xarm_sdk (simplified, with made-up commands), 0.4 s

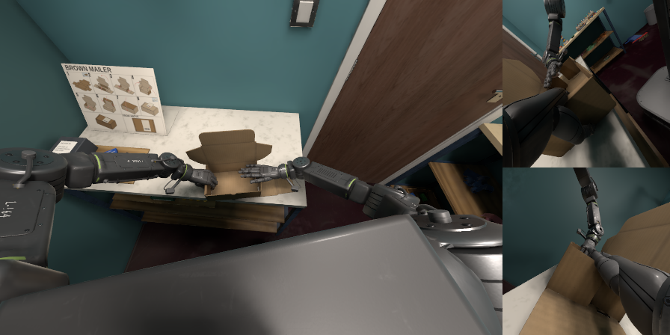R 410 -88 16, -3 60 -80, 25 78 58, 25, tips 47 87 62, 23 121 81, 3 129 85, -15 119 86, -34 103 71. L 430 109 13, -2 -9 -100, 17 98 -9, 5, tips 13 -33 103, 17 -50 104, 3 -51 103, -11 -50 101, -23 -50 92. Base. Camera 115 -12 669, 50 -10 -86, -19 -98 0
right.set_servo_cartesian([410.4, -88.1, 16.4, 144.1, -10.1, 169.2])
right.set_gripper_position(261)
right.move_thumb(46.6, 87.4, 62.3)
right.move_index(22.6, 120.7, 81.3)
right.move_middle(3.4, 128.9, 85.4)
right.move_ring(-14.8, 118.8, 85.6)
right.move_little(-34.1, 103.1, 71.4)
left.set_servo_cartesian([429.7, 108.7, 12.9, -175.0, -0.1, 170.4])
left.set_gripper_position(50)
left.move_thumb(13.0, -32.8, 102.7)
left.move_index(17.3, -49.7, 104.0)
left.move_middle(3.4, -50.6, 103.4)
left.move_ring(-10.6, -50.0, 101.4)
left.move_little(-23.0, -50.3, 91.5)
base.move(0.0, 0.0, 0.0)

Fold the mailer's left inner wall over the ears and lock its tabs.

right.set_servo_cartesian([404.6, -108.4, 49.6, 144.9, -9.7, 167.6])
right.set_gripper_position(291)
right.move_thumb(51.0, 84.9, 63.1)
right.move_index(22.7, 120.6, 81.2)
right.move_middle(3.5, 129.0, 85.3)
right.move_ring(-15.2, 121.3, 82.0)
right.move_little(-35.2, 100.5, 74.7)
left.set_servo_cartesian([429.3, 108.9, 4.6, -175.1, -0.2, 170.3])
left.set_gripper_position(0)
left.move_thumb(14.7, -48.6, 95.8)
left.move_index(17.1, -42.6, 101.9)
left.move_middle(3.4, -49.8, 103.0)
left.move_ring(-10.6, -49.9, 101.4)
left.move_little(-22.9, -50.3, 91.6)
